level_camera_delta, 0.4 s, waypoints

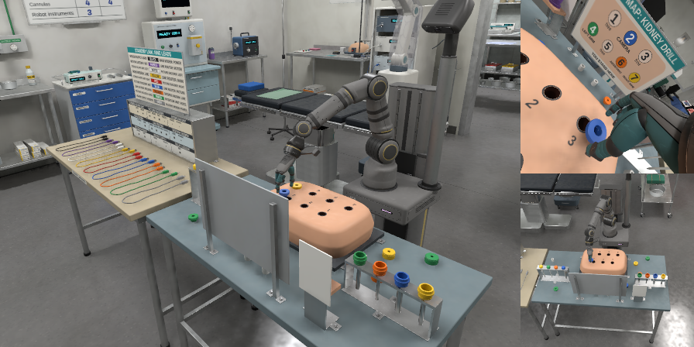R 63 603 1241, -1 100 0, -74 -1 -67, 37, tips 13 5 105, 13 73 106, 5 36 62. Base. Camera 757, -2 40 92, 100 4 0

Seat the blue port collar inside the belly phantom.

R499514502500499500492t500506500i500494500m500500500
